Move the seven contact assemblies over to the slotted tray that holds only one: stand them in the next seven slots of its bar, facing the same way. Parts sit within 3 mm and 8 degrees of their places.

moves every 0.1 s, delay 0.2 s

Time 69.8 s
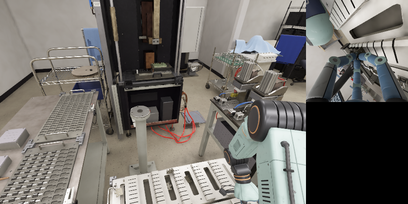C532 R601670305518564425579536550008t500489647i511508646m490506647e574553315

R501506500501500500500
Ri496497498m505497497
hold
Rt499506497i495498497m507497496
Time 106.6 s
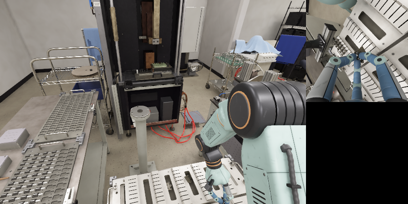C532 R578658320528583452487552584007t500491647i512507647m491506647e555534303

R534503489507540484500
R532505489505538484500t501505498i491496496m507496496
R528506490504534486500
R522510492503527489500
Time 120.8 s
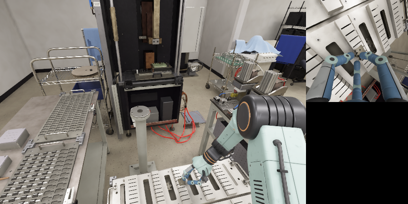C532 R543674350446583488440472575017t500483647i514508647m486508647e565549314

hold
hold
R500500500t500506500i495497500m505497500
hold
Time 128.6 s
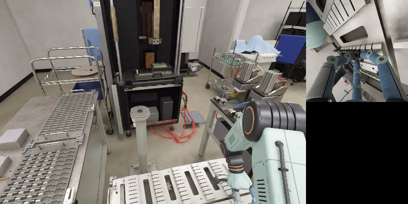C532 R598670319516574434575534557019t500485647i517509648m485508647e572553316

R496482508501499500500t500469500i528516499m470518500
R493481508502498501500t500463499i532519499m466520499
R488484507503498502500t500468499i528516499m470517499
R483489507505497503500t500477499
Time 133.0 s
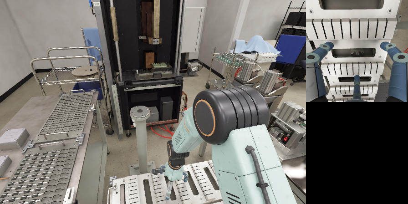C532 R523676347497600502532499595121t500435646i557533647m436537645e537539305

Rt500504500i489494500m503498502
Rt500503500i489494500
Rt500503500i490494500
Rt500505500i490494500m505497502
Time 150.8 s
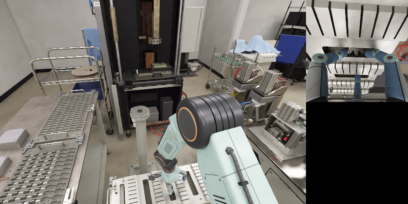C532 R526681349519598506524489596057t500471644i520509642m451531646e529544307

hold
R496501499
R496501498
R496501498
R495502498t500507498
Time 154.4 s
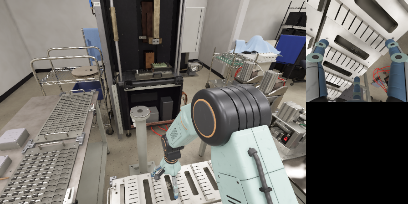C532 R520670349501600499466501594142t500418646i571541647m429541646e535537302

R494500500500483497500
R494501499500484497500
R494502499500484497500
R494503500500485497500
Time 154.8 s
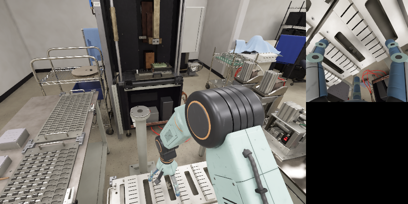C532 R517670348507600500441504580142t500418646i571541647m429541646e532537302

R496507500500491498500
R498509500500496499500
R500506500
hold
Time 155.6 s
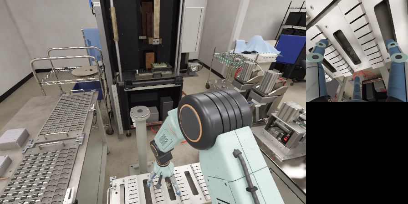C532 R516673348509600501431505572142t500418646i571541647m429541646e529540304

R502505501
R501502500501499500500
R500501500
R500500500500500500500
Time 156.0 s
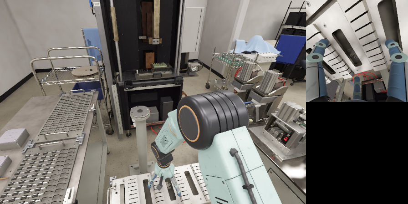C532 R517676349509600502430505572142t500418646i571541647m429541646e529541305

R500500500t500506500i495497500m506497500
Rt500512500i490494500m511494500
Rt500512500i490494500m510494500
Rt500510500i491495500m510494500
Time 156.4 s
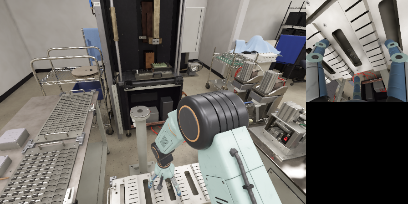C532 R517676349509600502430505572136t500424647i566538647m435538647e529541305

Rt500507500i501501500m510494500
Rt500505500m510494500
Rt500505500m510494500
Rt500506500m510494500
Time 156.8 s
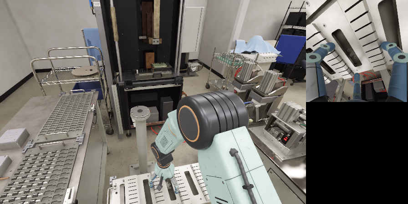C532 R517676349509600502430505572118t500435647i564537646m447531647e529541305

Rt500507500m510494500
Rt500507500m509495500
Rt500506500m504498500
Rt500505500m503498500
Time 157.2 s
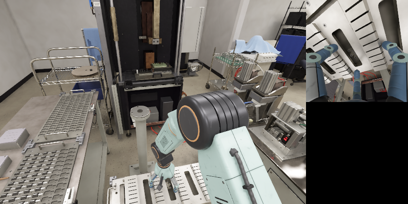C532 R517676349509600502430505572103t500443647i564537647m459524647e529541305

Rt500505500m502499500
Rt500505500
Rt500505500
Rt500505500
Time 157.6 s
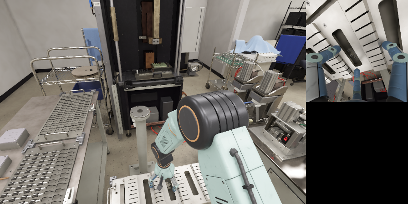C532 R517676349509600502430505572098t500449647i564537647m461523647e529541305

Rt500505500
hold
Rt500501500i496498501m504498500
Ri495497501
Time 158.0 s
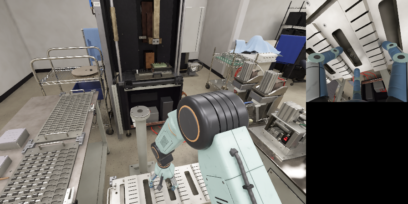C532 R517676349509600502430505572094t500454647i564537647m461522647e529541305

Rt500501500i491495500m499500500
Rt500502500i498498501m502499500
hold
Ri499499501m503499499
Rt500502499i497498500m503498499
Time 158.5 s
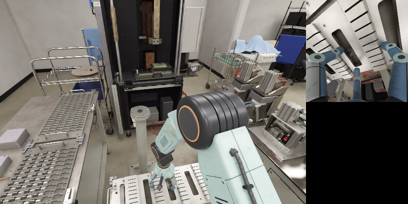C532 R517676349509600502430505572090t500455647i562536647m463521647e529541305

Rt500502499i496498500
hold
Rt500501500
hold
Ri497498501
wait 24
R501501500500500501500
hold
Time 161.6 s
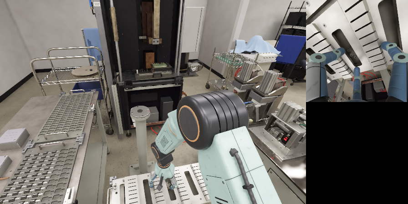C532 R517676349509600502430505572086t500458646i562536646m467519646e529541305

hold
hold
R500501500500500501500
R500501500499500502500
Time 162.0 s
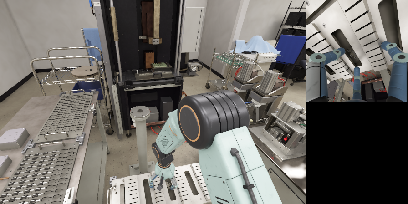C532 R517676349508600502430504572086t500458646i563536646m467519646e530541305

R501501500
R501501500500500501500t500501500i495497501m502499500
R501501500500500502500
R501501500
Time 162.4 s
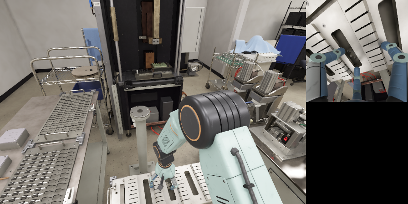C532 R517676349505600501430503572085t500459646i562536646m467519646e531541305

R501502501500500501500t500501500
R501502501500500501500
R501501500499500501500
R501501500499500502500
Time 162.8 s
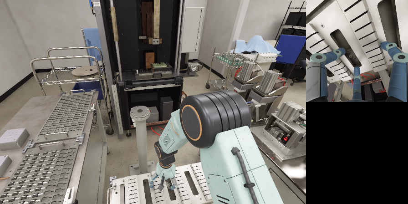C532 R517677349504600501430502571083t500460646i562536646m468518646e531541306

R501502500
R501502500500500501500
R501501500500500501500
R501501500500500501500
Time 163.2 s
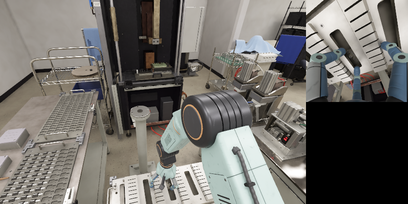C532 R517677349501600500430501571083t500460646i562536646m468518646e532542306

R501502500500500501500
R501502500500500502500
hold
hold
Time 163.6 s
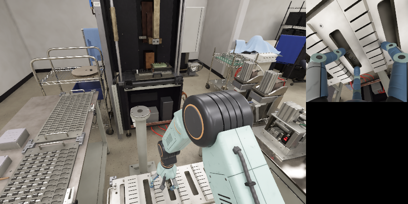C532 R517678349498600500430499571083t500460646i562536646m468518646e533542307

hold
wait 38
R501502500499500501500
R501503500499499502500t500503500i491495502m504498500
R501503499499498503500t500504499m504497499
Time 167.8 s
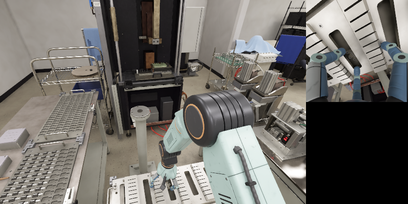C532 R517678349497600499430498571083t500460646i562536646m468518646e533542307

R501504498498497504500t500505499i489494502m505497499
R502504498498497504500
R502504499499497503500
R502503498499498503500
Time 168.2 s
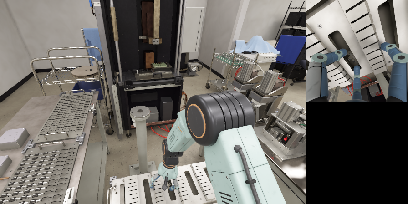C532 R517679348491600497428496569075t500465645i560538646m473515645e535543308

R502503498499498502500
hold
hold
hold
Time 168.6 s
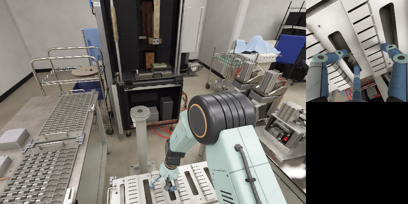C532 R517680348489599496427495568075t500465645i559538646m474515645e536544309

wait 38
R502501500500500501500
hold
R502502499500499502500
R502502499500499503500
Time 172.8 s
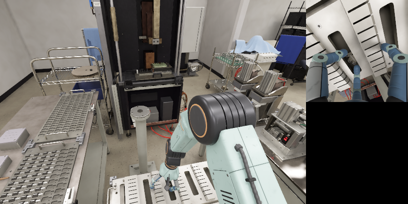C532 R517680348487599496427494568075t500465645i559538646m474515645e536544309

R502502499499500503500
R502502500499500503500
R502502500
R503502500500499502500
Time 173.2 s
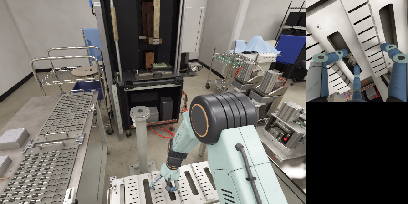C532 R517681348483598495427491568075t500465645i559538646m474515645e538544310

hold
R502501499500500501500
hold
R502501500
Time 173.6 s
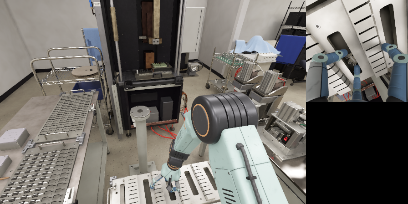C532 R517681348481598495427490568075t500465645i560539646m475515645e538545310

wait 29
Rt500503500i488488502m503498499
Ri487488502m504498499
hold
R503500500i487488502
hold
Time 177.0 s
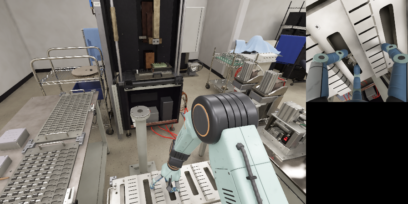C532 R517681348481598495428490568072t500467645i559539646m476514644e538545310

hold
R502500501500500500500t500502499m501499499
R502499501500501499500
R503499501501502498500
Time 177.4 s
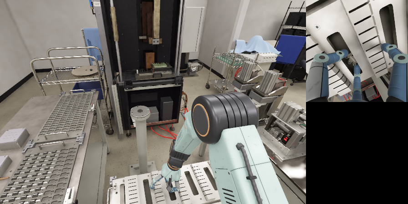C532 R517681348481598495428490569071t500467645i560538646m477514644e538545310

R503499501501503498500t500501500i486489502m501498500
R503498501501504498500
R503498501501504497500i485491502
R502498502501504497500i484492502
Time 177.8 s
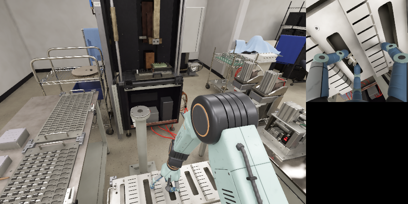C532 R518681348484599497431491572072t500467645i562536646m477514644e538544310

R502498502501504497500i483493502
R502497502501503497500i482495502
R502497502501502497500i481496502
R502498502501502497500i481497502
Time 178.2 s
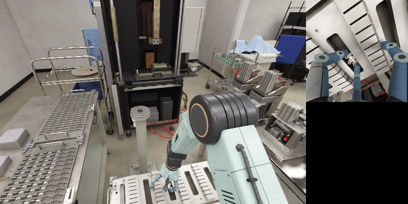C532 R518680348489599498434494575072t500467645i562535646m477514644e536543309

R502498503501501497500m501498499
R502497503501501497500i480498502
R501497503501501497500t500501500m501497499
R501498502501501497500
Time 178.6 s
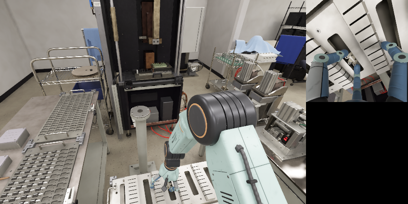C532 R518679348493600500434496575071t500467645i562536646m477513644e535542308

R502498502i485490502m501500499
R502497502501501497500m502500500
R503497502501501496500m501501500
R503497501501501496500
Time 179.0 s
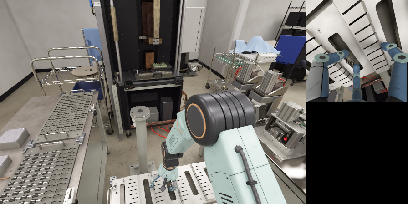C532 R518679348497600501434497575070t500468645i562536646m478512643e534542307

R504497501501501496500
hold
hold
R501500500
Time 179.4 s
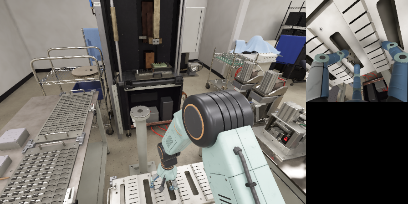C532 R518678348502600502435500576071t500468645i564536646m478513644e532541306

hold
hold
hold
hold
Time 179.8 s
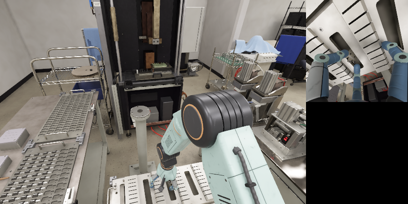C532 R518678348502600502435500576071t500468645i563536646m478513644e532541306

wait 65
R501498501500500498500t500499500i485492503m499501501
R500496500501500497500t500497500i487494502m496502501
R498492500501500496500t500496500i489495502m495503501
R498487500501500495500t500496501i491496502m495503502
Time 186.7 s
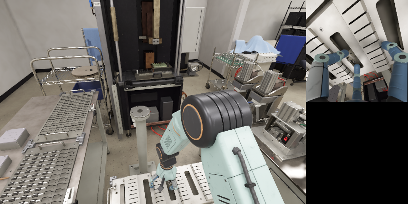C532 R517677348505600503435501576072t500466645i562535646m476514644e531541305

R499483500i493497501m495503501
R500483500t500501501i495497501m499500501
R500485500t500501500m497502500
R500489500t500500499i499499500
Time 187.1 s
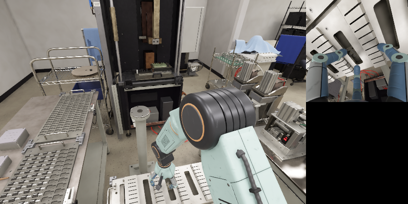C532 R517670348508600504435503576071t500464646i554531648m472516646e531537301

R500494500t500496500i494496499m494503501
Ri493496499
Ri492496499
Ri490495500
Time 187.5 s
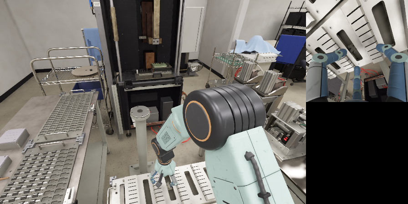C532 R517668348508600503435503576072t500462646i549528647m468518646e531535300

Ri490494500
Ri490494500
R500500501t500502500i499499500m502499500
Ri501500500
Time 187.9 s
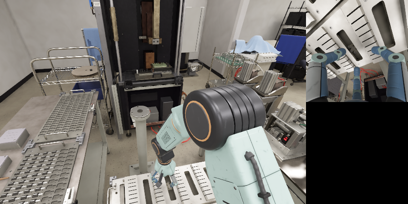C532 R517668348508600503435503576066t500461646i539522647m466519647e531535300

Rt500501500i498499500m501500500
Rt500499500i495497500m499501500
hold
hold
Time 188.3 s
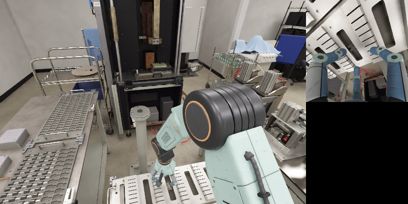C532 R517668348508600503435503576062t500462646i536521647m467519647e531535300

Rt500497501i501500500m497502500
Rt500487503i510506502m491505502
Rt500476504i520511503m476514503
Rt500463500i531518500m471517501
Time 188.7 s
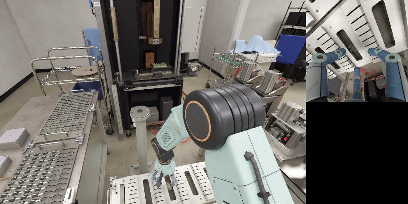C532 R517668348508600503435503576068t500458647i536521647m464521647e531535300

Ri528517498m471517498
Rt500482497
Rt500493498
Rt500496499
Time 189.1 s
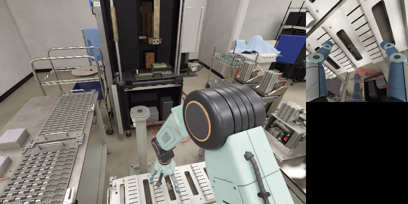C532 R517668348508600503435503576141t500422648i568540648m432539648e531535300

hold
hold
R500499500501502499500t500513500i490494500m510494500
R500498499501504497500t500512500
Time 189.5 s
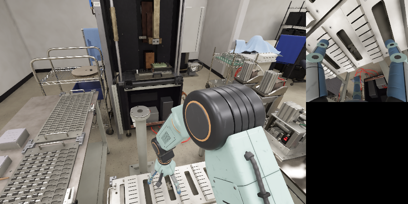C532 R517668348509600504435503576142t500418647i570541647m430541647e531535300

R500499499501504497500t500511499m509495499
R501500499502504497500t500506499i493495499m508495499
R501500498502504497500t500506499i492495499m509495499
R501500498502505497500t500505500i491495499m510494500
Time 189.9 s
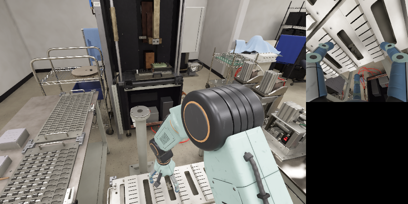C532 R517667348513599505440504580118t500433647i558533647m442533647e530535299

R501501498502505497500t500506500i491495500m511494500
R501501498502504497500t500507500i490494500m511494500
R501501499503504498500t500508500i489494500m511494500
R500501499503504498500t500508500i490494500m510494498
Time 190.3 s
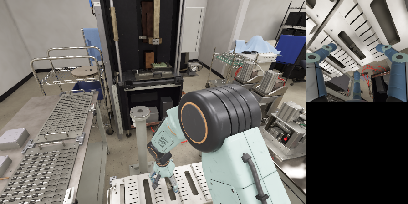C532 R518668347518598507446504584095t500440646i547527647m455526646e529535299

R500501498503504498500t500508500i490494495m510494493
R501501498503504498500t500508500i490494491m510494490
R502501499503504498500t500508500i488493487m511493488
R501501499503504498500t500512495i489494490m510494492
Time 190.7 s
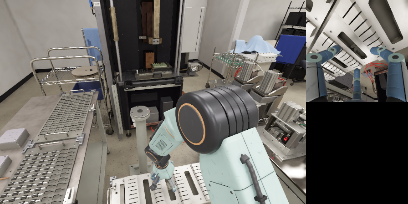C532 R518668346521597511452501588068t500450646i534519641m468519639e528535298

R501501498503504498500t500512492i490494494m510494495
R501501498503504498500t500512490i491495498m509495499
R501501498503504499500t500513490i489494499m511494499
R501501498503504499500i490494500m509495500
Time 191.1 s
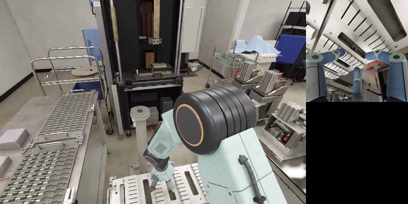C532 R519668346524596514456498590044t500463639i523513633m478513633e526535298

R501501499503503499500t500508497i495497500m505497500
R501502499503503499500t500505499i496498500m503498500
R501502498503504500500t500505500
R501501498503504500500t500504500i498499500
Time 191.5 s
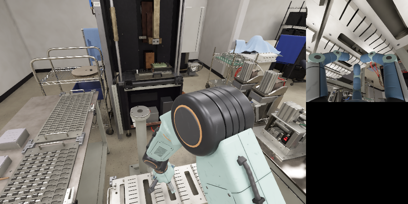C532 R519669345526595517461495592024t500474633i515509633m486508633e526535298

R501501498504503499500t500507500
R501502498504503500500t500506500
R501502499503503500500t500506500
R501501499503503500500t500501499i499499499m502499499
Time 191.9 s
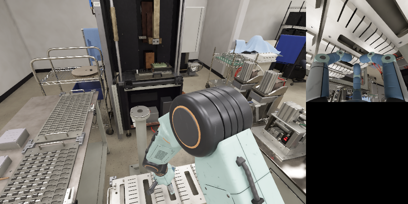C532 R520670345527594520466490594017t500481633i513508633m487507633e525535297

R501501498503504500500t500502498i496497497m505498497
R501502498503504500500t500502500i500500499m501500500
R502502498504503501500i501501501m499501501
R502502499504503501500
